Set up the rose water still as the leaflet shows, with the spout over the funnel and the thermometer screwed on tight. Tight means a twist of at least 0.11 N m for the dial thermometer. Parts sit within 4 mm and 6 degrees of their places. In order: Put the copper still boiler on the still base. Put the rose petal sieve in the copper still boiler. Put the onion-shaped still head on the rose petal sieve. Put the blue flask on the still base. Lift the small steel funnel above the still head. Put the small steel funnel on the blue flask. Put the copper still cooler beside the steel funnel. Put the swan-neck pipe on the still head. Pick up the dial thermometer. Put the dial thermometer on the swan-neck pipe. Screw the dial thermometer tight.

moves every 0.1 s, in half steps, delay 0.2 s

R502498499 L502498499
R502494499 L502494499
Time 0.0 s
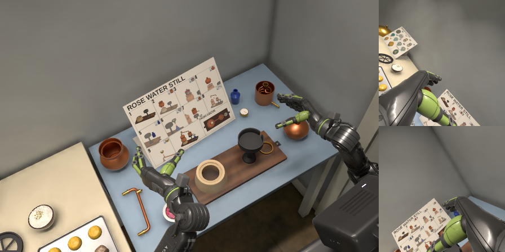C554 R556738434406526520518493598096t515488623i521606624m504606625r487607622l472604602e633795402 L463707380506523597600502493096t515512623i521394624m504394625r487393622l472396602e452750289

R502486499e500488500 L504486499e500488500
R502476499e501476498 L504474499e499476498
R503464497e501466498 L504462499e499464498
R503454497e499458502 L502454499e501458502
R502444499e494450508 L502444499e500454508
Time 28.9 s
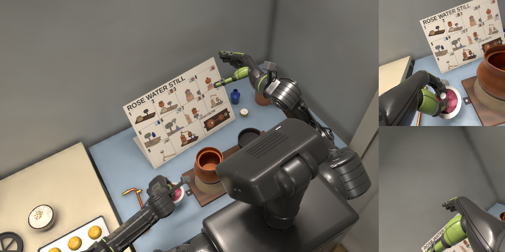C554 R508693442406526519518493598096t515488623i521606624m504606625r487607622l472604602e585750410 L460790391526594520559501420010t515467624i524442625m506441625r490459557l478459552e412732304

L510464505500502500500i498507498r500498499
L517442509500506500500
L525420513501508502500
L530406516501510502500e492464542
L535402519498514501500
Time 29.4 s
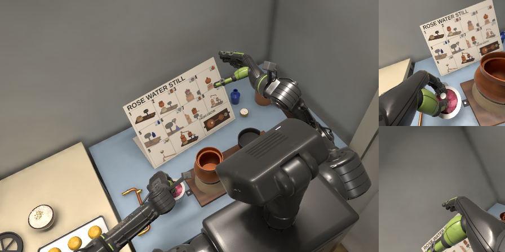C554 R508693442406527519518493598096t515488623i521606624m504606625r487607622l472604602e585750410 L462783392527594520558501418010t515467624i523442625m506442625r490457556l478458551e411730306

L538400522498516501500
L543406525499518502500
L550422529501518502500
L558442535501516502500
L569466544498516501500e533484584
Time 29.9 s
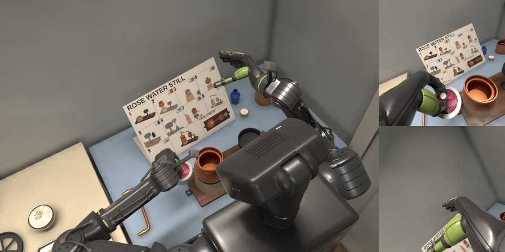C554 R508693442406526520518493598096t515488623i521606624m504606625r487607622l472604602e585750410 L471757398528595516547501411010t515467624i523442625m506442625r490457556l478458551e411720320

L579484549498516501500e543488587
L574502545501514502500
L558516535502510501500
L535524519502506499500
L516524506
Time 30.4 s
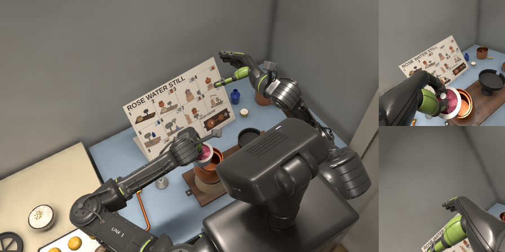C554 R508693442406527520518493598096t515488623i521606624m504606625r487607622l472604602e585750410 L490750410528595510533501405010t515467624i523442625m506442625r490457556l478458551e420717341

L504514501
hold
hold
hold
hold
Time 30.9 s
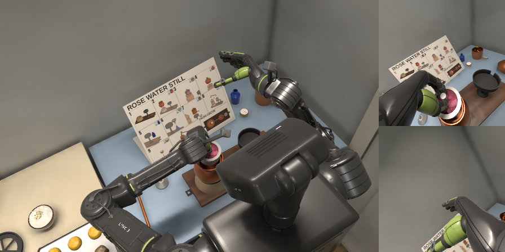C554 R508693442406526519518493598096t515488623i521606624m504606625r487607622l472604602e585750410 L495755413529595510530501405010t515467624i523442625m506442625r490457556l478458551e424721345

L499498496
hold
L499498496
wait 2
L498502499
L498508499
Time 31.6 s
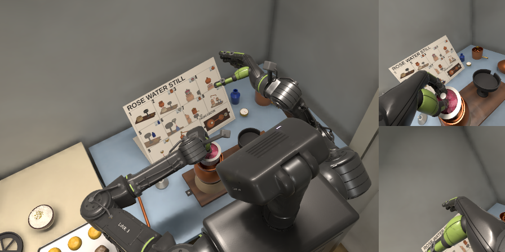C554 R508693442406526519518493598096t515488623i521606624m504606625r487607622l472604602e585750410 L495755413529595510530501405010t515467624i523442625m506442625r490457556l478458551e424721344

L499516496
L499520496
L499526498
L499530498
L501532498
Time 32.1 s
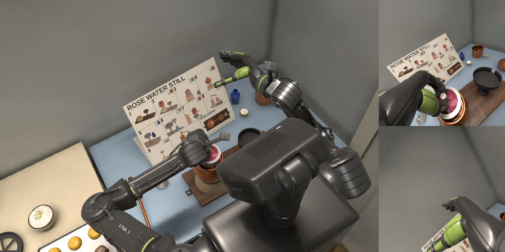C554 R508693442406526519518493598096t515488623i521606624m504606625r487607622l472604602e585750410 L495759413529595510530501405010t515467624i523442625m506442625r490457556l478458551e424723343

L499530498
L499530498e500512494
L499528498e500510494
L499522496e503510495
L499514496e501508496
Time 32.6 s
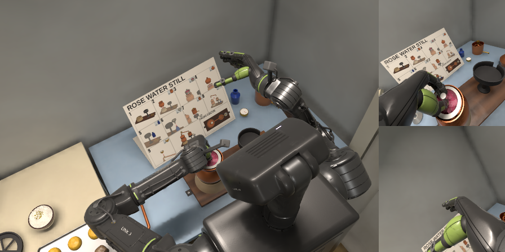C554 R508693442406526519518493598096t515488623i521606624m504606625r487607622l472604602e585750410 L495769413529595510530501405010t515467624i523442625m506442625r490457556l478458551e425727341

L499506498e499504498
hold
L499498498
hold
Lt501490497i499505498m500504498
Lt500497499i500502499m500501499
Lt500501500i500499500m500499500
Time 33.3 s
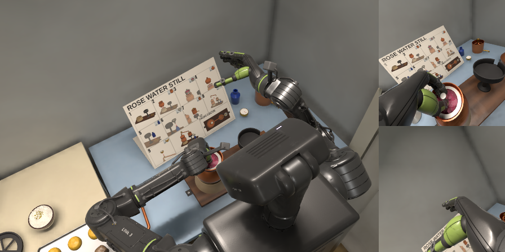C554 R508693442406526519518493598096t515488623i521606624m504606625r487607622l472604602e584750410 L495772413529595510530501405011t515467624i523442625m506441625r490457556l478458551e425729341

Lt500503500i500497500m500497500
Lt500505500i500495500m500495500
Lt500512500i500486500m500487500r500502504l500502504
Lt500509500i500489500m500490500l500501503
Lt500505500r500502507l501502506
Lm500498501r500500504l500500503
Lr500500504l500500503
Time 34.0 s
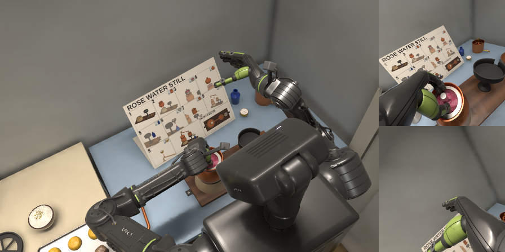C554 R508693442406526519518493598096t515488623i521606624m504606625r487607622l472604602e584750410 L495772413529595510530501405033t515478624i523430625m506430625r490459559l478460554e425729341

Ll500500502
Lr500500502
Lr500500502
Ll501500501
Lr500501501
hold
Rt500497499i500504498m500502499 Ll500501501
Rt499489495i500513494m500508496r500505498l500502499
Rt498482490i500519488m500517490r500512493l499507495
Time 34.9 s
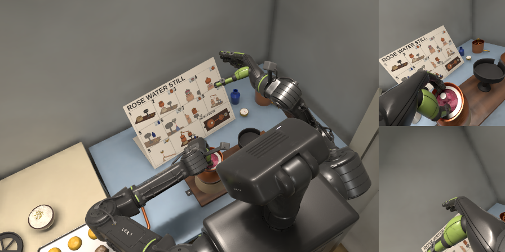C554 R508693442406526519518493598096t515488623i521606624m504606625r487607622l472604602e584750410 L495772413529595510530501405036t515479624i523428625m506428626r490460566l479460559e425729341

Rt501481486i500520485m500518487r500520487l498515488
Rt503486488i500513489m500512490r500515489l498516485
Rt501492493i500507493m500509492
Rt498497497i500503497r500506494
Rt499499498l500504496
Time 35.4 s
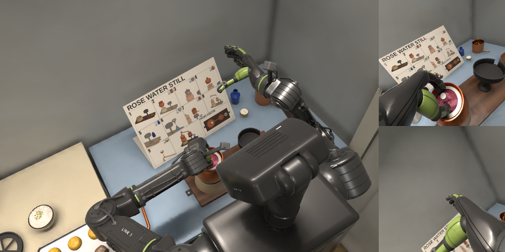C554 R508693442406526519518493598096t516465608i521628609m504626612r487626609l470619591e585750410 L495772413529595510530501405036t515479624i523428625m506428626r490460566l479461560e425729341

R499500498t500504503i500493506m500493506r500493505l501494505 L499496498m500501499
R499508502499496496500t501512509i500488510m500488510r500488510l501495505 L497484497t500495500i500502500m500503499r500500499l500500499
R496520507499492490500i500488510m500488510r500488509l501497504 L494472495t500500501i500499500m500501500r499500500
R495542512497486484500t500510507i500493505m500494504r500495504l501497503 L489464493501500498500t500495500i500502500m500503500r500500499
R495564518496480478500t500503503i500497501m500499500r500498501 L483462491503498495500t500501500i500501500m500500501r500500501
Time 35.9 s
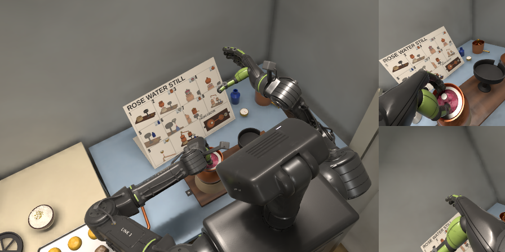C554 R508695443406529517516493598096t515471612i521621615m504622616r487621613l471616593e585750410 L494770413529595510530501405032t515476624i523429625m506430625r490460566l479461559e425729341

R497582520495476476500t500507503i500492502m500496500l500498502 L468474484507494488500l501500500
R503592516496474478500t500497498i500499500m500499501 L454492480510492478500m500499500
R510594514494472481500t500498499i500501500m500499501 L446508474510492472500e461510410
R517594514494472485500t500502501i500502499 L443514471512490469500e464510400
R527596513495474491500t500516506i500493503m500495501 L440518472514488469500e472510398
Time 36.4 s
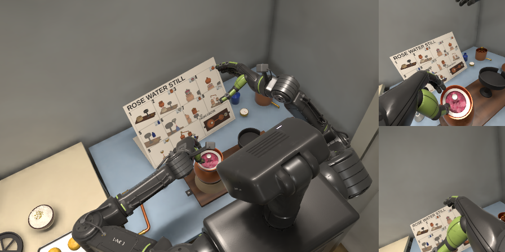C554 R508717447412547496494497600096t515478617i521613619m504616619r487617615l472614596e597752405 L487764410540590517535503406032t515477624i523430625m506430625r490460566l479461559e418727331

R535594513494478495500t500501500i500502499m501500500 L442522473514488469500
R544588514496482499500t500496498i500503499m500501500 L444524475514490469500
R551586516498486501500 L442526473514490469500
R558582518499492502500i500501500 L437526471512490471500
R564578519500498506500 L439526470511492474500
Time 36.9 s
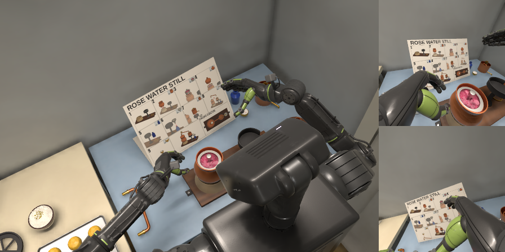C554 R517743451418551475472502596096t515480618i521616618m504616619r487617615l472614595e613754394 L471769403561572532545502411032t515477624i523430625m506430625r490460566l479461559e411730305

R569572521502502506500 L452520479508494483500
R571566523503504503500 L469512486505496490500
R576562523503508503500 L486504494
R577560521505512503500 L497500497
R579556518506516500500
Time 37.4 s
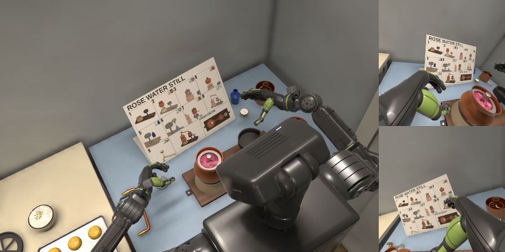C554 R538765457415547476473500596096t515478617i521616618m504616619r487617615l472614595e622756380 L459774398570558541550500414032t515477624i523430625m506430625r490460566l479461559e411728289

R580554518505516496500
R582554517505518494500
R582552517507518494500
R583550513507518494500
R584548510506520492500
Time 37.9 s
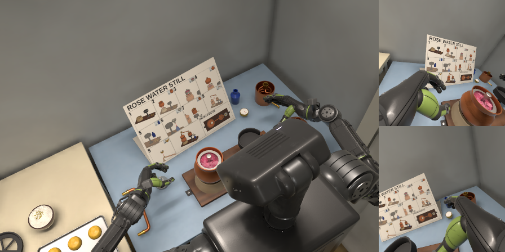C554 R558780463414549491487496599096t515478617i521616618m504616619r487617615l472614595e624758371 L459774398570558541551500414032t515477624i523430625m506430625r490460566l479461559e411728289

R586546508505520488500
R585546506505520488500
R578544502505518488500
R566538499503516489500
R546528499502512491500
